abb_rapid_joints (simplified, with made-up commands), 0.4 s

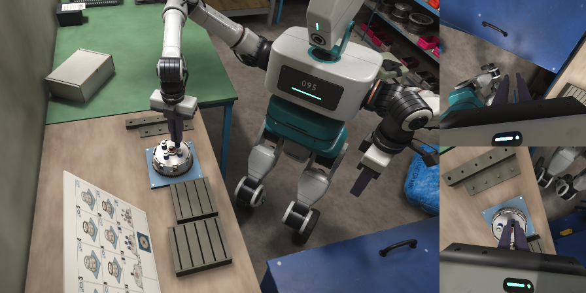R joints -37 136 38 99 -56 78 17, 452 -294 108, 0 0 -100, -30 95 1, 9. L joints 142 48 -117 102 -55 98 -51, 399 249 206, 0 0 -100, 99 -17 0, 20. Torso joints 279. Base. Camera 989 171 855, -58 -33 -74, -54 84 5
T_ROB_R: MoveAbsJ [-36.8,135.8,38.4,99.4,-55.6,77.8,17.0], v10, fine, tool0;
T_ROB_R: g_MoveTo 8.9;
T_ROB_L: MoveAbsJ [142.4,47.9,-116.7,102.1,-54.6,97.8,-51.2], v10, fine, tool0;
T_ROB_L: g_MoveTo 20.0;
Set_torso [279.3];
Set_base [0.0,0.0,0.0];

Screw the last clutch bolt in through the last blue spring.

T_ROB_R: MoveAbsJ [-36.2,136.6,37.2,99.1,-54.8,77.1,69.5], v20, fine, tool0;
T_ROB_R: g_MoveTo 0.0;
T_ROB_L: MoveAbsJ [142.4,47.8,-116.7,102.0,-54.6,97.8,-51.2], v10, fine, tool0;
Set_base [0.1,0.0,0.0];
